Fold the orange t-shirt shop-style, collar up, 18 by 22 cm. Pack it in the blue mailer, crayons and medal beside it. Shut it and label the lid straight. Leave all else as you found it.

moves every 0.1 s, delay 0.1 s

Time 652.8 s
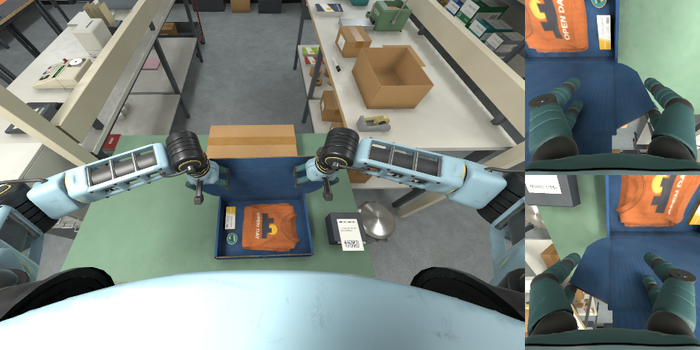C560 R541638323499598520400500496084t518449631i519550631m481553631r481444630e610577278 L461638321500598519400500497085t519550631i519449631m481447631r481556630e394583274 E500560

R494499493500509502500m500500499r500512502 L507499494501490498500m500500499
R493499493500510503500r500512502 L508499494500490497500r500487502
R492499493500510503500m500501500r500513502 L509499494500491497500m500499500
R491499494500509502500r500513502 L509499494500491498500r500486502
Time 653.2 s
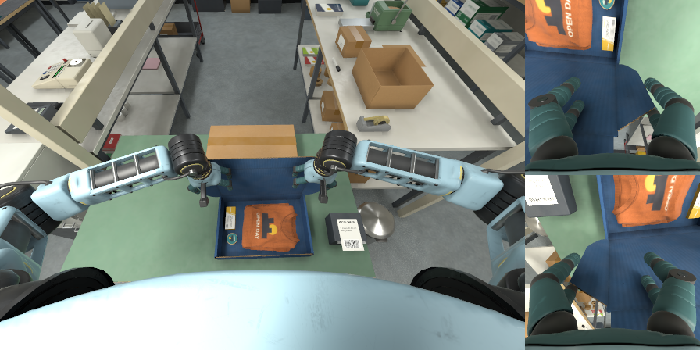C560 R540638322499598520400498506084t518449631i519550631m481551630r481446630e610578278 L463638319499598520401502487085t519550631i519449631m481450631r481554630e395584274 E500560

R493500495r500513502
Rr500513502 L505500497r500486501
Lr500486501
Rm500500501r500512501
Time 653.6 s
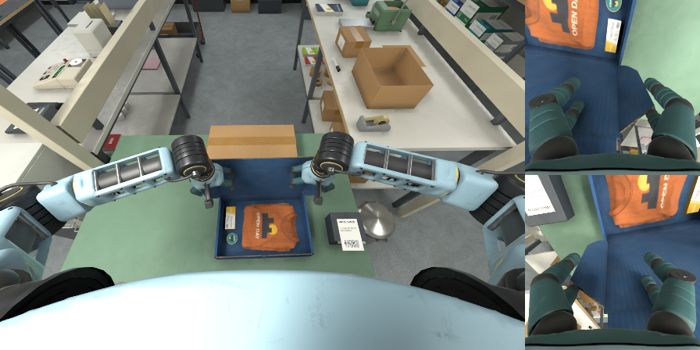C560 R538638321499598520401497512084t518449631i519550631m481552631r481449631e609579279 L465638318499598520402503481085t519550631i519449631m481449631r481551631e396586275 E500560

L502500499500500499500m500500501
Rm500499500
hold
Lr500490501
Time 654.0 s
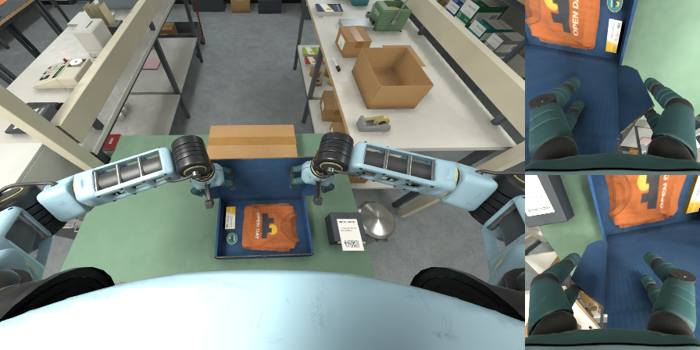C560 R538638321499598520401496512084t518449631i519550631m481551631r481451631e609579279 L465638318500598520402504480085t519550631i519449631m481449631r481549631e396586275 E500560

hold
R498500497500501500500r500509501 L503500497500499500500r500491501
R497500495 L504500495r500492501
R495500493r500508501 L507500493m500500499
R493500492500501500500 L509500493r500493501e507510499
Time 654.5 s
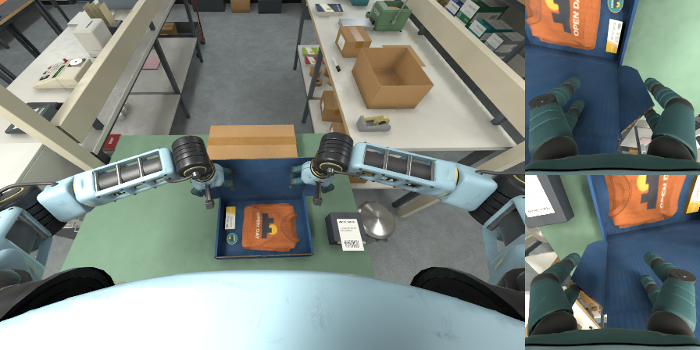C560 R538638320499598520401496513084t518449631i519550631m481551631r481451631e609580279 L465638317500598520402504480085t519550631i519449631m481449632r481549631e396586275 E500560

R490500492r500508501 L511500493e510513499
R489500492r500508501e492509502 L512500493e512515498
R488499493e491513501 L513500494e513515500
R487499494e490515500 L513500495r500492501e513514500
